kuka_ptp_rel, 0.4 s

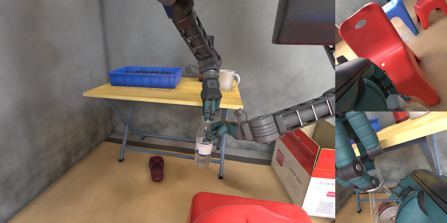R joints -36 12 -44 108 95 62 -19, 277 -73 389, 75 33 -58, 40 -92 1, 53, tips 15 19 124, 20 87 125, 3 88 125, -13 83 122. L joints 95 -22 -131 80 -51 79 31, 284 -78 470, 0 0 -100, 61 -79 0, 22, tips 19 -29 124, 23 -67 125, 5 -65 125, -10 -43 55. Torso joints 12. Base. Camera -10 561 740, 56 -75 -34, -80 -60 0

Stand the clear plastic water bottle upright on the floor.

R: PTP_REL {A1 0.05, A2 0.23, A3 0.01, A4 -0.11, A5 0.08, A6 -0.25, A7 0.02}
R: GRIP(38.0)
R: SET_middle({middle_x 1.5, middle_y 0.9, middle_z 0.9})
R: SET_ring({ring_x -0.6, ring_y -1.0, ring_z 0.0})
L: PTP_REL {A1 -0.60, A2 0.28, A3 0.35, A4 -0.42, A5 -0.21, A6 0.27, A7 0.69}
L: GRIP(31.6)
L: SET_thumb({thumb_x 5.2, thumb_y 28.4, thumb_z 8.3})
L: SET_index({index_x 0.5, index_y -19.1, index_z 4.3})
L: SET_middle({middle_x -1.5, middle_y -14.6, middle_z 3.6})
